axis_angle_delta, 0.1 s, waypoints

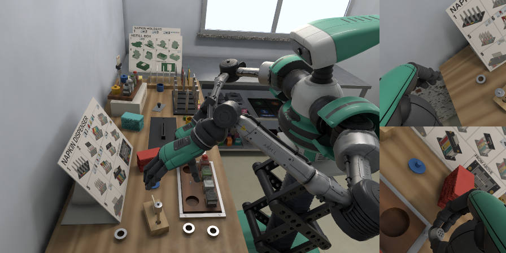R 495 -87 66, 1 0 -100, 97 24 1, 15, tips 15 30 125, 24 59 125, 6 61 126, -10 41 58, -21 41 52. L 558 321 303, 0 0 -100, -100 0 0, 96, tips 15 12 123, 21 -106 124, 4 -106 125, -13 -107 122, -28 -104 102. Base. Camera 587 791 751, -11 -84 -53, -99 8 7

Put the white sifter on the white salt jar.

right position: -2.6 5.4 2.7; rotation: 0.00 0.00 1.00 5.0; gripper: 0.1; thumb: 0.2 1.2 -0.3; index: -0.1 -0.5 -0.1; middle: 0.0 -0.6 -0.3; ring: 0.0 0.0 0.0; little: 0.0 0.1 -0.1
left position: 0.1 0.1 0.0; rotation: 0.78 0.41 0.47 0.4
base: 0.0 0.0 0.0
